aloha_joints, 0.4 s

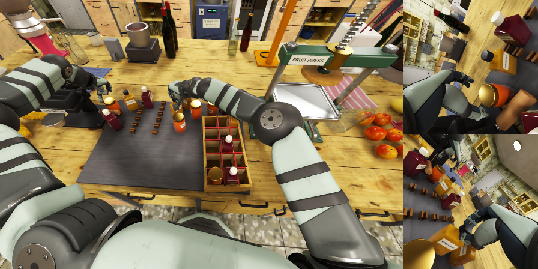R joints 105 -20 54 48 15 -8 -51, 598 251 157, 19 25 -95, 56 77 31, 18, tips 13 23 104, 20 53 106, 5 53 105, -8 34 50. L joints 124 64 44 67 46 1 -82, 560 583 144, -3 25 -97, -99 -15 0, 62, tips 13 -2 105, 20 -77 106, 5 -77 105, -8 -34 55. Torso joints 719. Base. Head 13 56. Camera 126 20 620, 55 12 -83, 22 -98 0
[2.167, 1.118, 0.761, 1.168, 0.809, 0.011, -1.433, 0.77, 0.013, -0.002, 0.105, 0.020, -0.077, 0.106, 0.005, -0.077, 0.105, -0.008, -0.034, 0.055, 1.827, -0.344, 0.949, 0.838, 0.255, -0.148, -0.890, 0.22, 0.013, 0.023, 0.104, 0.020, 0.053, 0.106, 0.005, 0.053, 0.105, -0.008, 0.034, 0.050, 0.719, 0.000, 0.000, 0.000, 0.222, 0.971]

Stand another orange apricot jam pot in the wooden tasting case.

[2.167, 1.118, 0.761, 1.169, 0.809, 0.012, -1.432, 0.78, 0.013, -0.001, 0.105, 0.020, -0.077, 0.106, 0.005, -0.076, 0.105, -0.008, -0.034, 0.056, 1.990, -0.317, 1.000, 0.859, 0.312, -0.260, -0.834, 0.04, 0.014, 0.037, 0.100, 0.019, 0.046, 0.103, 0.005, 0.047, 0.103, -0.008, 0.034, 0.048, 0.719, 0.000, 0.000, 0.000, 0.221, 0.971]
